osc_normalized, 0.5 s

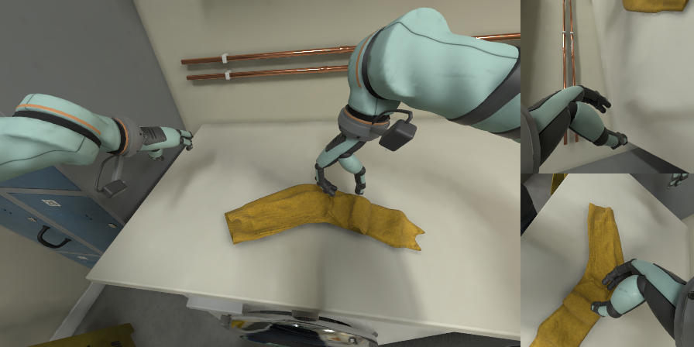R 500 -54 74, -14 -45 -88, 26 85 -47, 34, tips 13 16 104, 18 62 105, 3 62 105. L 530 326 104, 48 44 -76, -73 68 -7, 52, tips 13 -7 105, 18 -72 106, 3 -71 105. Base. Head 15 24. Camera 255 25 328, 70 23 -67, 24 -97 -8

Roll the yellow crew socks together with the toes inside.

[-0.013, -0.047, 0.010, 0.403, -0.132, 0.001, -0.03, 0.000, -0.013, 0.000, 0.000, 0.019, 0.000, 0.000, 0.015, -0.001, 0.000, 0.000, 0.000, 0.000, 0.000, 0.000, -0.31, 0.000, 0.000, 0.000, 0.000, 0.000, 0.000, 0.000, 0.000, 0.000, 0.000, 0.000, 0.000, 0.000, 0.000]
